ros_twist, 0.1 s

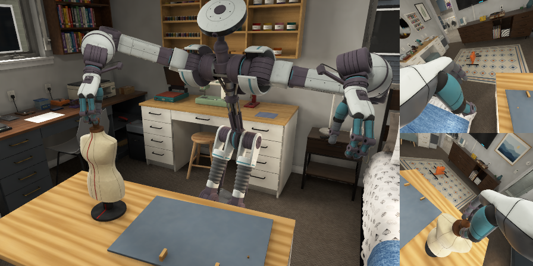R 759 -139 430, 1 0 -100, 87 50 1, 24, tips 21 33 153, 34 78 155, 9 78 154. L 503 688 430, 17 -17 -97, -73 -69 0, 76, tips 21 -10 154, 30 -106 155, 6 -106 155. Camera 1344 821 754, -74 -57 -35, -60 80 -2

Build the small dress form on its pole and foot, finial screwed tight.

right_twist: {linear: {x: 0.000, y: -0.001, z: 0.000}, angular: {x: -0.01, y: 0.04, z: -0.31}}
right_gripper: {position: 0.009}
right_thumb: {thumb_x: 0.000, thumb_y: 0.000, thumb_z: 0.000}
right_index: {index_x: -0.001, index_y: -0.015, index_z: -0.006}
right_middle: {middle_x: 0.000, middle_y: 0.000, middle_z: 0.000}
left_twist: {linear: {x: 0.000, y: 0.000, z: 0.000}, angular: {x: 0.00, y: 0.00, z: 0.00}}
left_gripper: {position: 0.076}
left_thumb: {thumb_x: 0.000, thumb_y: 0.000, thumb_z: 0.000}
left_index: {index_x: 0.000, index_y: 0.000, index_z: 0.000}
left_middle: {middle_x: 0.000, middle_y: 0.000, middle_z: 0.000}
